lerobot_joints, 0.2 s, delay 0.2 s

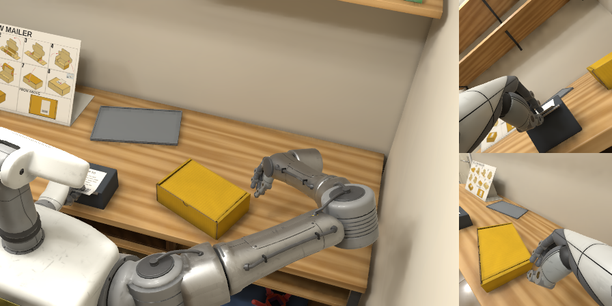R joints 80 65 -96 96 104 -25 21, 698 -231 959, -20 32 -92, 91 41 -5, 16, tips 16 35 134, 24 67 135, 7 67 135, -11 68 131. L joints 21 60 -74 117 -52 -73 114, 547 262 892, 71 6 -71, -70 -6 -71, 1, tips 17 -40 134, 25 -56 136, 6 -56 136, -11 -55 131. Torso joints 767. Base. Camera -418 -504 2111, 71 23 -67, 36 -93 6
{"right_j1.pos": 80.3, "right_j2.pos": 64.6, "right_j3.pos": -96.5, "right_j4.pos": 95.9, "right_j5.pos": 104.4, "right_j6.pos": -25.2, "right_j7.pos": 21.4, "right_grip.pos": 15, "right_thumb_x.pos": 15.9, "right_thumb_y.pos": 34.6, "right_thumb_z.pos": 134.0, "right_index_x.pos": 24.4, "right_index_y.pos": 66.8, "right_index_z.pos": 135.0, "right_middle_x.pos": 6.5, "right_middle_y.pos": 66.7, "right_middle_z.pos": 134.8, "right_ring_x.pos": -11.5, "right_ring_y.pos": 67.6, "right_ring_z.pos": 131.4, "left_j1.pos": 21.1, "left_j2.pos": 60.4, "left_j3.pos": -74.5, "left_j4.pos": 117.2, "left_j5.pos": -51.9, "left_j6.pos": -72.7, "left_j7.pos": 113.7, "left_grip.pos": 1, "left_thumb_x.pos": 16.7, "left_thumb_y.pos": -39.6, "left_thumb_z.pos": 134.5, "left_index_x.pos": 25.1, "left_index_y.pos": -56.4, "left_index_z.pos": 135.8, "left_middle_x.pos": 6.4, "left_middle_y.pos": -56.5, "left_middle_z.pos": 135.8, "left_ring_x.pos": -10.9, "left_ring_y.pos": -55.2, "left_ring_z.pos": 131.5, "t1.pos": 766.8, "forward.pos": 0.0, "left.pos": 0.0, "turn_left.pos": 0.0}

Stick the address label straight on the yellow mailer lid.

{"right_j1.pos": 80.2, "right_j2.pos": 64.6, "right_j3.pos": -96.4, "right_j4.pos": 95.8, "right_j5.pos": 104.4, "right_j6.pos": -25.2, "right_j7.pos": 21.3, "right_grip.pos": 16, "right_thumb_x.pos": 16.0, "right_thumb_y.pos": 33.7, "right_thumb_z.pos": 133.7, "right_index_x.pos": 24.4, "right_index_y.pos": 67.0, "right_index_z.pos": 135.0, "right_middle_x.pos": 6.5, "right_middle_y.pos": 66.5, "right_middle_z.pos": 134.8, "right_ring_x.pos": -11.5, "right_ring_y.pos": 68.1, "right_ring_z.pos": 131.5, "left_j1.pos": 21.6, "left_j2.pos": 60.8, "left_j3.pos": -73.9, "left_j4.pos": 118.0, "left_j5.pos": -50.8, "left_j6.pos": -72.7, "left_j7.pos": 112.7, "left_grip.pos": 0, "left_thumb_x.pos": 17.7, "left_thumb_y.pos": -49.6, "left_thumb_z.pos": 130.5, "left_index_x.pos": 23.7, "left_index_y.pos": -51.2, "left_index_z.pos": 133.3, "left_middle_x.pos": 6.4, "left_middle_y.pos": -54.5, "left_middle_z.pos": 133.8, "left_ring_x.pos": -10.9, "left_ring_y.pos": -51.8, "left_ring_z.pos": 131.5, "t1.pos": 766.8, "forward.pos": 0.0, "left.pos": 0.0, "turn_left.pos": 0.0}
